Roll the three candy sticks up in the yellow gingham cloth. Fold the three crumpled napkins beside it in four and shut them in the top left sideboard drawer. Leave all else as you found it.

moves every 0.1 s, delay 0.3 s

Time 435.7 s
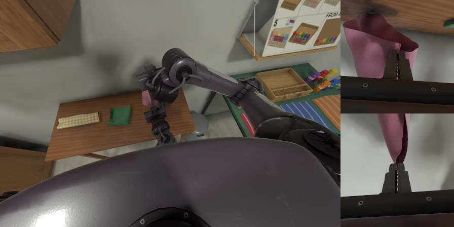C563 R473590347460543581410499456001e567585315 L470649340466546582407499462002e457621218 E488563

R502497500 L497497500500502502500
R504496503501499500500 L494495502499503504500
R505496504 L493494503499503506500
R507496505e522478504 L493493504499503507500
R507495506500499500500e523479501 L491491505499504508500
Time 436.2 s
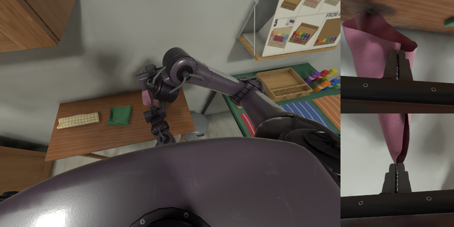C563 R474589348460543581410499456001e568584315 L470648341467545583407497464002e456621218 E488563

R508495507501498500500e526476499 L490491505499504508500
R508495508501498501500e527477497 L490490505498504509500
R509495509e524480496 L489489506498505510500
R509496509501499500500 L489488507498506511500
R509497509501498500500 L488488507498506511500
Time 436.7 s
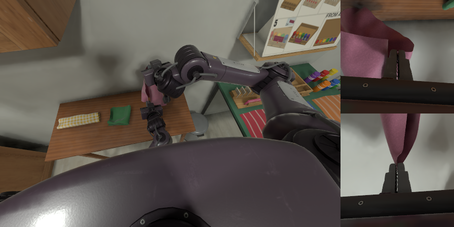C563 R478587353458541581411500454001e583568317 L465644344466542584406481472002e451622221 E488563

R509497510501498501500 L487486508498505511500
R510497511501498501500 L488486508498506512500
R510498511501498501500 L488485508498506513500
R510499511 L488485509497506513500
R510501512501498500500 L488484510497507513500
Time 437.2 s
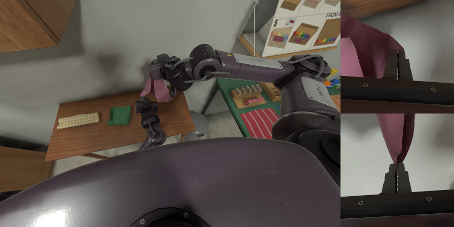C563 R483586359456540580412499452001e593562313 L459638348467539586409462482002e446623224 E488563

R509501512502498500500 L488484509498507513500
R509502511502498501500 L488484509498507513500
R508503511501498501500 L488483510497507513500
R508504511 L489483510497507513500
R508505511501498501500 L490484510498506513500
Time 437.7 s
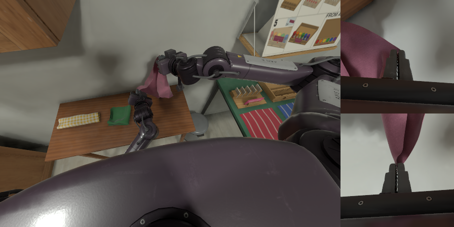C563 R489587367452537579414499448001e603559306 L452629354469535588422438497002e436623230 E488563

R507505511 L490484510498506513500
R507505511501498501500 L491483510498507513500
R506507510501498500500 L491484510498507513500
R506508510502499500500 L491485510497507513500
R505507510501499501500 L492485510497506513500
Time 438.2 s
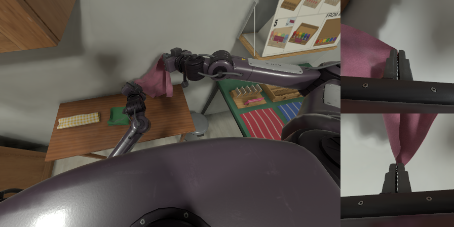C563 R493590373449536578416499445001e606559302 L446620360472532590440420510002e428621235 E488563

R504508510501498501500 L493485509498506512500
R504508508 L495485509498506511500
R504508507501499500500e499500501 L495486509498506511500
R503508508501498500500 L495486508498506511500
R501507507501498501500 L495487508498505510500
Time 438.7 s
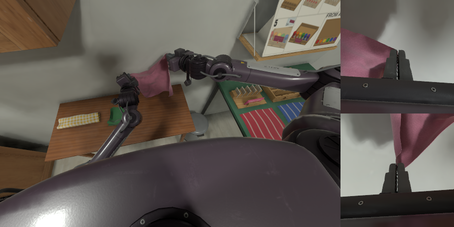C563 R497595379446534577418499443001e608561301 L443612366475531592463409520002e420618241 E488563

R501508506 L496488508498505509500
R501507506501499500500 L497489507499505509500
R501506505 L498490506499504508500
R501506504501499500500 L498491505499503507500
R501505504 L498492504499503506500
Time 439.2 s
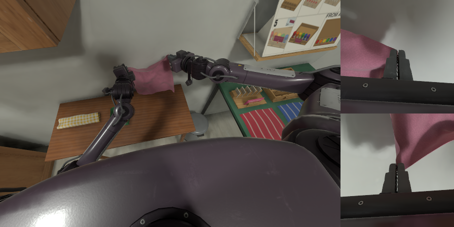C563 R498600384444532576419500441001e607562301 L440606372478530593483405526002e415615245 E488563

R500504503 L499493504499503505500
R499502501500499500500 L499495502
L499498499500501501500
hold
R500498498
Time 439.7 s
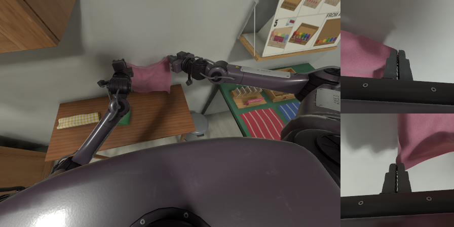C563 R498603386443532576420500440001e606563302 L440602374480529593494404529002e413613248 E488563

L500499499
hold
hold
R500500499
hold
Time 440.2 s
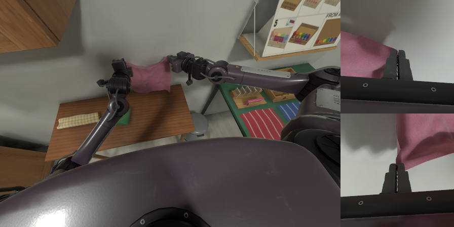C563 R498603386443532576420500440001e606563302 L440602374481529594494404529002e412613248 E488563

hold
hold
R499499499
hold
hold
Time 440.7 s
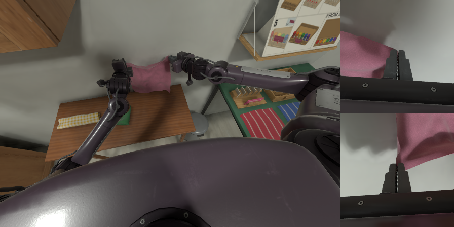C563 R498603386443532576420500440001e606563302 L440602374481529594494404529002e412613248 E488563

hold
hold
hold
hold
R500500498 L500500498
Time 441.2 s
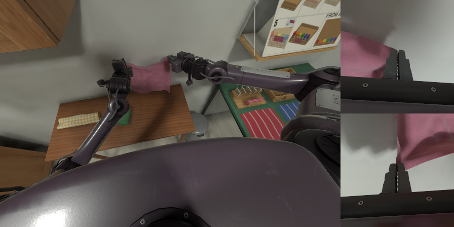C563 R498603387443532576420500440001e606563302 L440602374481529594494404529002e412613248 E488563

R501504493 L500505493
R503509488 L500510487
R504513484 L501513483
R504515482 L502514482
R503517479 L503517479498499500500
R504520476 L504520476497500499500
R505523473499500500500e504504494 L505523473496500499500
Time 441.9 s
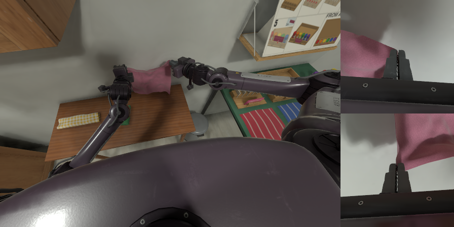C563 R500608380443532576420500440001e608565299 L440608368481529594494404529002e411614242 E488563

R506525470499500499500 L505525470496500499500
R506525469 L506526469496500499500
R506527467499500499500 L506527468496500500500
R506526467 L506526468496500500500
R506526468499500500500 L506526469496499499500e497498483
